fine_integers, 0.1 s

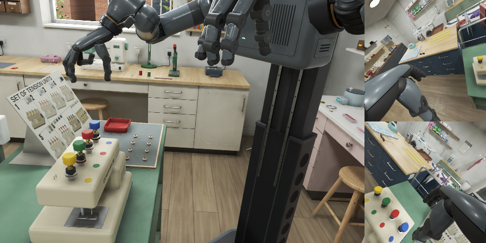R 581 -224 393, 1 0 -100, 93 -37 1, 73, tips 17 2 124, 28 90 125, 6 92 125, -13 41 67. L 548 258 542, 0 0 -100, -100 0 0, 96, tips 17 13 122, 29 -106 123, 6 -107 125, -18 -107 121. Camera 858 515 597, -59 -70 -40, -78 62 6
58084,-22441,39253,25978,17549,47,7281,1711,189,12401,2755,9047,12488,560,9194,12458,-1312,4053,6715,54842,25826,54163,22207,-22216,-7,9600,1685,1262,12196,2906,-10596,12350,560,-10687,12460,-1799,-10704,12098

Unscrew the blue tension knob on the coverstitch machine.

58017,-22493,35921,25965,17555,82,5499,1711,1182,12347,2655,7950,12486,560,7984,12458,-1299,4045,6728,54849,25811,54162,22221,-22205,-8,9600,1683,1262,12196,2906,-10596,12350,560,-10687,12460,-1799,-10704,12098
